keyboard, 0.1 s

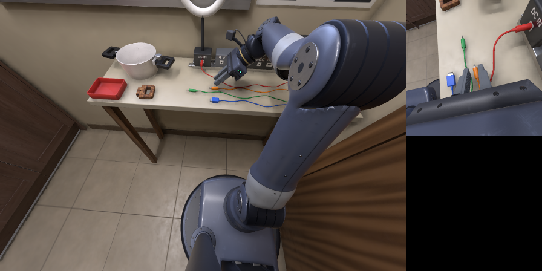R 57 380 490, -66 75 3, 4 0 100, 19. Base. Camera 1228, 0 86 51, 100 0 0

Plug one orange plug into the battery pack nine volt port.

> f7 x1
